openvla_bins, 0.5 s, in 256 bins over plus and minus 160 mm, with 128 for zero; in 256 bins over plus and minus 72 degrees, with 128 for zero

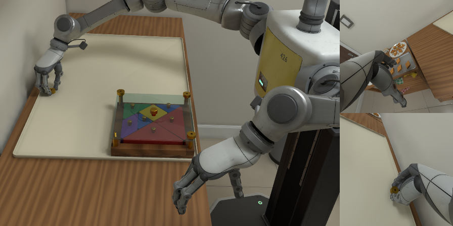R -431 -88 1467, -6 82 56, -60 42 -68, 19, tips 16 34 134, 26 69 136, 7 68 135, -11 44 69. L 77 160 789, -6 82 57, 97 -9 23, 104, tips 9 10 133, 25 -112 135, 6 -113 135, -11 -113 131. Base. Camera 810, 6 -82 -57

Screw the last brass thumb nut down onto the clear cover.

128 123 124 128 128 128 9 127 123 130 128 129 129 128 130 129 128 128 124 128 128 128 128 128 128 255 128 128 128 128 128 128 128 128 128 128 128 128 128 128 128
